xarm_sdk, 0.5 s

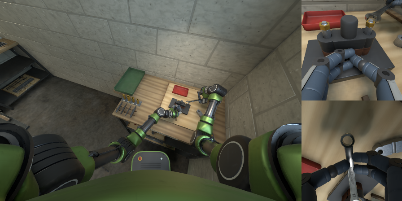R 571 -431 101, 0 -3 -100, -98 -21 0, 3, tips 0 -11 128, 12 9 131, -12 9 131. L 522 -252 55, 66 -60 -44, -67 -74 0, 0, tips 0 5 144, 12 -3 146, -12 -3 144. Base. Head 0 58. Camera 99 0 849, 53 0 -85, 0 -100 0
right.set_servo_cartesian([571.2, -430.8, 100.7, 179.8, -1.4, -78.1])
right.set_gripper_position(24)
right.move_thumb(0.0, -11.5, 128.4)
right.move_index(11.5, 9.0, 130.7)
right.move_middle(-11.5, 9.2, 130.8)
left.set_servo_cartesian([522.2, -251.8, 55.1, -179.5, -63.6, -42.8])
left.set_gripper_position(0)
left.move_thumb(0.0, 5.1, 143.9)
left.move_index(11.5, -3.1, 146.0)
left.move_middle(-11.5, -3.2, 143.8)
base.move(0.0, 0.0, 0.0)
head.move(0.0, 57.9)

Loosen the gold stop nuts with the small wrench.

right.set_servo_cartesian([566.0, -422.4, 100.6, 179.2, -1.3, -78.6])
right.set_gripper_position(0)
right.move_thumb(0.0, 4.9, 115.9)
right.move_index(11.5, -5.1, 122.3)
right.move_middle(-11.5, -5.8, 120.8)
left.set_servo_cartesian([519.3, -250.3, 40.8, -180.2, -62.1, -42.3])
left.set_gripper_position(4)
left.move_thumb(0.0, 4.7, 143.4)
left.move_index(11.5, -3.2, 145.9)
left.move_middle(-11.5, -5.2, 145.9)
